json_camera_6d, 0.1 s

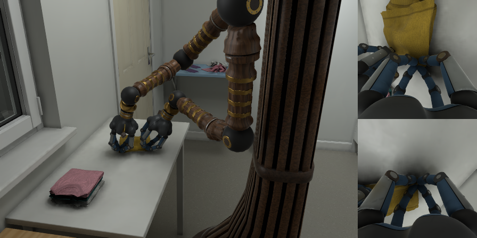R -282 140 1494, -25 86 45, -75 -46 47, 10, tips 0 -17 174, 12 0 171, 0 12 172, -14 1 172. L -159 130 1511, -54 77 33, 51 0 86, 13, tips 0 18 174, 13 0 171, 0 -14 172, -14 -2 172. Base. Camera 1521, -1 -92 -38
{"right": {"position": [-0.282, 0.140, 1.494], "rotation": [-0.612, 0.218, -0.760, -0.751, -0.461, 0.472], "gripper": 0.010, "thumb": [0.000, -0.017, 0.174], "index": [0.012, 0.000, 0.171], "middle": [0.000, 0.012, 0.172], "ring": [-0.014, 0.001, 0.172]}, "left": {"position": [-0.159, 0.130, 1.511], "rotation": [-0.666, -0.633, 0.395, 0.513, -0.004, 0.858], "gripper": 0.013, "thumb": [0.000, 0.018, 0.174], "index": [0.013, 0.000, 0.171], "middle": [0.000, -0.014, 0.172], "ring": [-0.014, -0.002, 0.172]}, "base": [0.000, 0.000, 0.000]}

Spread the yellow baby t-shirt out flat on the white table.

{"right": {"position": [-0.281, 0.140, 1.497], "rotation": [-0.612, 0.217, -0.760, -0.751, -0.461, 0.473], "gripper": 0.000, "thumb": [0.000, -0.015, 0.173], "index": [0.010, 0.000, 0.170], "middle": [0.000, 0.010, 0.170], "ring": [-0.010, 0.000, 0.170]}, "left": {"position": [-0.157, 0.131, 1.514], "rotation": [-0.666, -0.633, 0.395, 0.513, -0.004, 0.858], "gripper": 0.007, "thumb": [0.000, 0.016, 0.173], "index": [0.010, 0.000, 0.171], "middle": [0.000, -0.011, 0.171], "ring": [-0.011, 0.000, 0.171]}, "base": [0.000, 0.000, 0.000]}
